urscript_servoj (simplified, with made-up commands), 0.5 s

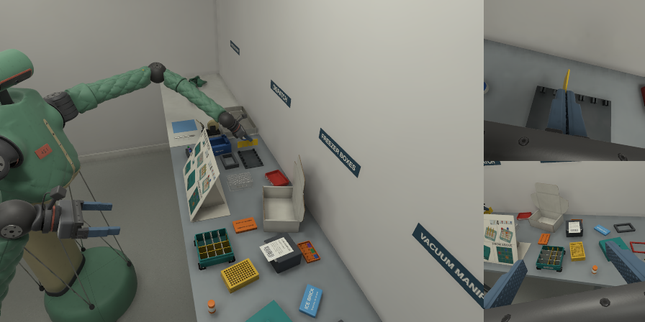R joints 23 52 20 125 -100 81 -10, 666 -468 456, 77 47 -43, 57 -81 13, 110. L joints 100 51 -123 83 -126 45 76, 998 513 120, 64 24 -73, 35 -94 0, 1. Torso joints 727. Base. Camera 1062 -986 1042, -6 81 -59, 100 7 0
right: servoj([0.3976, 0.9032, 0.3512, 2.1795, -1.7490, 1.4177, -0.1759])
right: rq_move(0)
left: servoj([1.7515, 0.8919, -2.1449, 1.4459, -2.2078, 0.7820, 1.3315])
left: rq_move(253)
set_torso([0.727])
set_base([0.000, 0.000, 0.0000])

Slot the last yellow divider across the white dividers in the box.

right: servoj([0.3976, 0.9028, 0.3504, 2.1786, -1.7499, 1.4170, -0.1766])
left: servoj([1.8347, 0.8157, -2.1206, 1.5383, -2.1690, 0.9339, 1.3953])
left: rq_move(255)
set_base([0.000, 0.000, 0.0005])
